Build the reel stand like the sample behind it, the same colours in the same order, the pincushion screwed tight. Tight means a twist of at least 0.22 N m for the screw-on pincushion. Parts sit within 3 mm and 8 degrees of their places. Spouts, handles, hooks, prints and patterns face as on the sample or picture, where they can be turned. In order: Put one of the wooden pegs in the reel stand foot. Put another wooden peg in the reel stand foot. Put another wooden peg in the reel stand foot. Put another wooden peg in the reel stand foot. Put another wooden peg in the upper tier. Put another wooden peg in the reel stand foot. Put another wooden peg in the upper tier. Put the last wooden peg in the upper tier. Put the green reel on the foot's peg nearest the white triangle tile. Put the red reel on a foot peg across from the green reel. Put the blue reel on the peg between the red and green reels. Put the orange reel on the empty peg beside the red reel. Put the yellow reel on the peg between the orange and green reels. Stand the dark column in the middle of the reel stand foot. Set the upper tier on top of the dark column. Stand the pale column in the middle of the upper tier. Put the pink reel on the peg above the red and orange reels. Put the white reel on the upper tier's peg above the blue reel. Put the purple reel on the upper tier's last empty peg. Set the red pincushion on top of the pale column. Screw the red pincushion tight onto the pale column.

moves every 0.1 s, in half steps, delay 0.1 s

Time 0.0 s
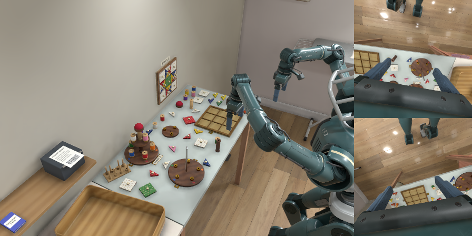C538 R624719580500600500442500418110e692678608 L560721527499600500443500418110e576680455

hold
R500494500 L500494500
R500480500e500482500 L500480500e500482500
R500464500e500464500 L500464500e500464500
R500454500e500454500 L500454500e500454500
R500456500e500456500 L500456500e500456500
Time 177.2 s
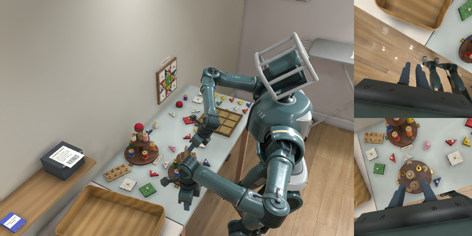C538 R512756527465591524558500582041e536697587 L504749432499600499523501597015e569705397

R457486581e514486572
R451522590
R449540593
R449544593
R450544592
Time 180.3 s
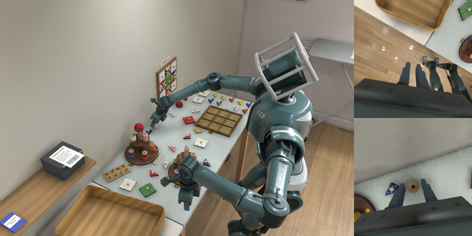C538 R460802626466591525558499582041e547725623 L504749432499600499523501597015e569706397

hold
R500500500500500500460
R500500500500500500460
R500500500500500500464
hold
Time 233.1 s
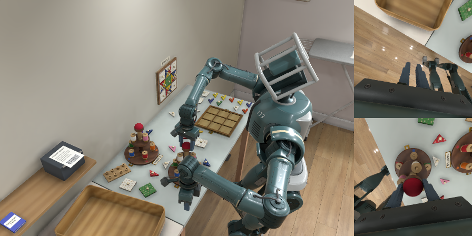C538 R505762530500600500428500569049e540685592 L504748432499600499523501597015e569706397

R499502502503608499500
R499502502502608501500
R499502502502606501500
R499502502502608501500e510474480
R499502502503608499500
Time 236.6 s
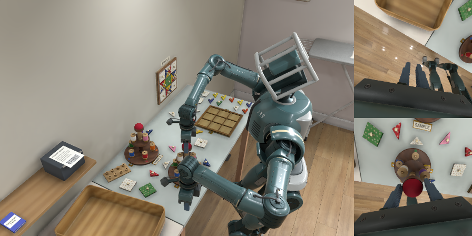C538 R505763530501600501501499600057e541682590 L504749432499600499523501597015e569706397

R500500500500390500500
R501500498498390499500e496516507
R500500500498390499500
R500500500500390500500
R500500500500390500500
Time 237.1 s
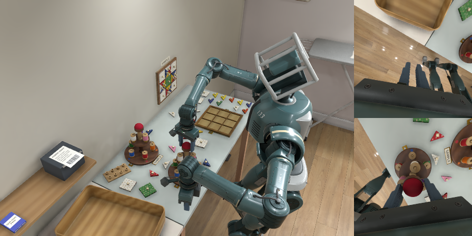C538 R505763530501600501416500554057e539687593 L504749432499600499523501597015e569706397

R500500500498390499500
R500500500498390499500
R498500499500390500500e498512503
R500500500500388500500
R500498500498390499500
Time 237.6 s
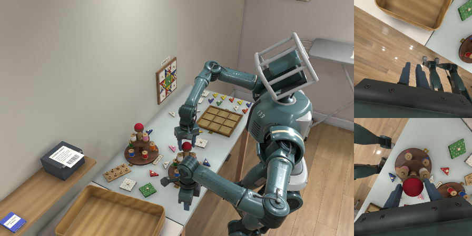C538 R505763530500600501410501457057e538693595 L504749432499600499523501597015e569706397

R500500500498392499500
R500500500500390500500
R500500500500388500500e499506502
R500500500500388500500
R500500500500388500500
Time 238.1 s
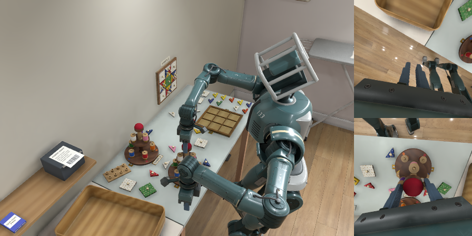C538 R505763530500600501488501401057e537696596 L504749432499600499523501597015e569706397

R500500500500398500500
R500500500500436500500
R500500500500476500500
hold
R500500500500500500493
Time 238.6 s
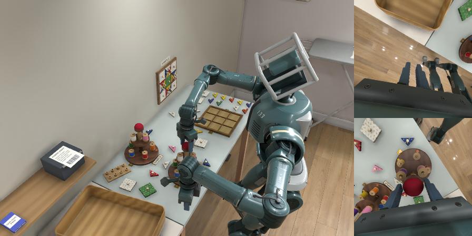C538 R505763530500600501555501416057e537699597 L504749432499600499523501597015e569706397

hold
R500500500500502500493
R500500500
R500500500500500500493
hold
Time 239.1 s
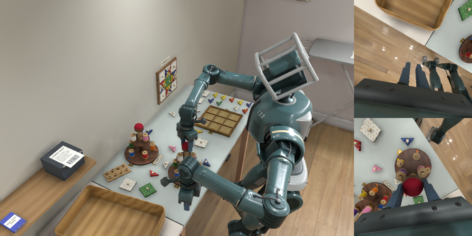C538 R505763530500600501554500416049e537699597 L504749432499600499523501597015e569706397

R500500500500508500500
R500500500500544500500
R500502500500582500500
R500502500500604500500e502484497
R500502500500606500500
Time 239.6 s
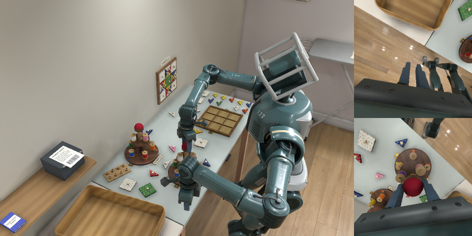C538 R505763530500600501526500404049e537698597 L504749432499600499523501597015e569706397

R500502500500606500500
R500502500500606500500
R500502500500608500500
R500502500503608499500
R500502500503608499500e504482493
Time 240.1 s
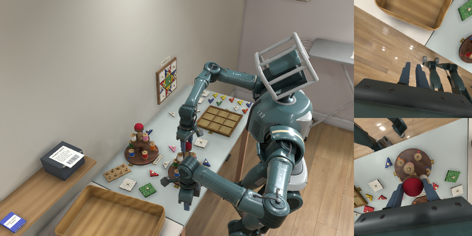C538 R505763530500600500435500424049e538694596 L504749432499600499523501597015e569706397

R500502500501608498500
R500502500500608500500
R500502500501608498500
R500502500503608499500
R500502500503608499500e505480489
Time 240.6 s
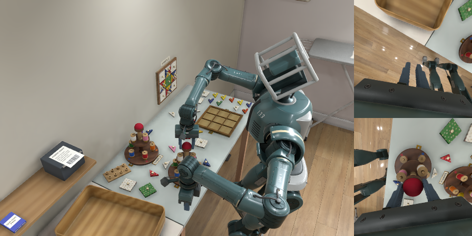C538 R505763530500600500401500513049e539690595 L504749432499600499523501597015e569706397

R500502500500606500500
R500502500500608500500
R500502500502608501500
R499502502502608501500e507476485
R499502502502606501500
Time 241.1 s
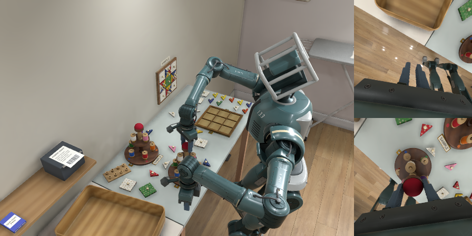C538 R505763530500600500456500590049e540685592 L504749432499600499523501597015e569706397

R499502502503608499500
R499502502503606499500
R499504502503608499500
R499504502503608499500e511472474
R499504502504608500500
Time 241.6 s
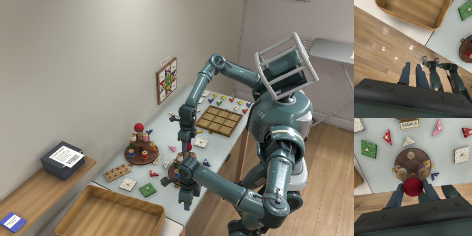C538 R505763530500600500550500587049e542680589 L504749432499600499523501597015e569706397

R499504502504608500500
R499502502503602499504
R500502500501568498500
hold
R500500500
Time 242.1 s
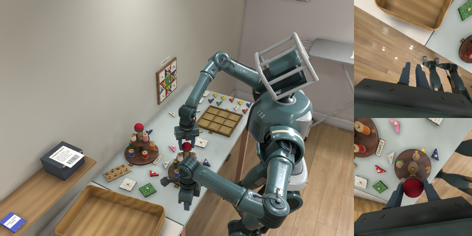C538 R505763530500600501598499520049e545673583 L504749432499600499523501597015e569706397

R500500500500502500500
hold
hold
R500500500500502500514
hold
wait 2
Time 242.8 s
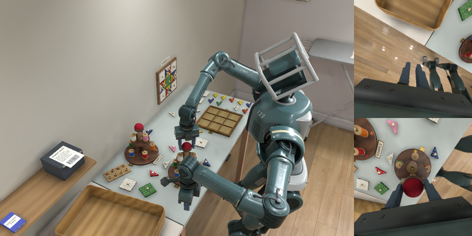C538 R505763530500600501598499518057e545673583 L504749432499600499523501597015e569706397

hold
hold
R500492500
R500478500
R499454502
R501426503
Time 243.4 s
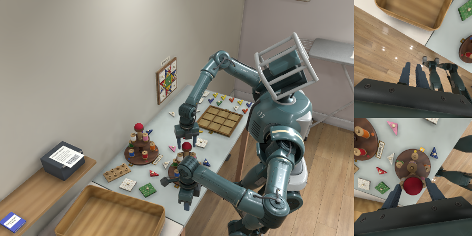C538 R505760530500600501599499517063e545672583 L504749432499600499523501597015e569706397

R506414518500500500527
R513422548
R519440573
R523460585500500500500
R520474578
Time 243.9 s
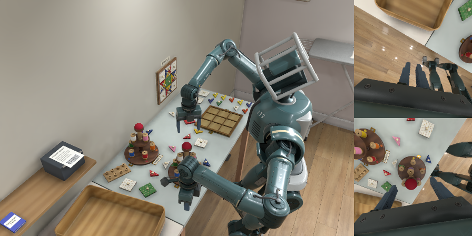C538 R509740544500600500599500517090e555661597 L504749432500600499523501597015e569706397

R515484556500500500500
R507492530
R503496511
hold
hold
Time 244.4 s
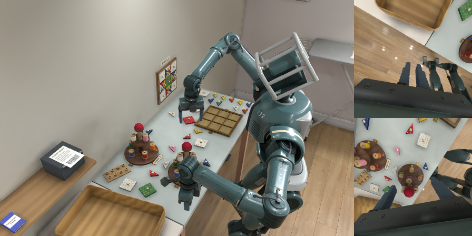C538 R511738552500600500599500517090e559660604 L504749432499600499523501597015e569706397

hold
hold
hold
hold
hold
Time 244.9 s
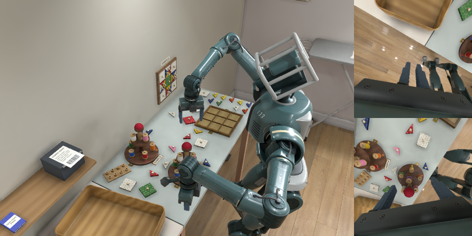C538 R511738552500600500599500517090e559660604 L504749432499600499523501597015e569706397

hold
hold
hold
hold
hold
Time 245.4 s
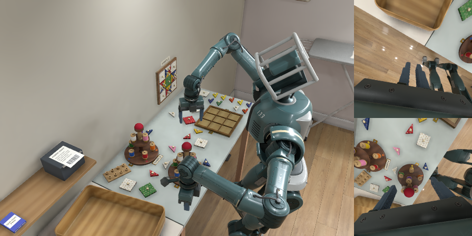C538 R511738552500600500599500517090e559660604 L504749432499600499523501597015e569706397

done
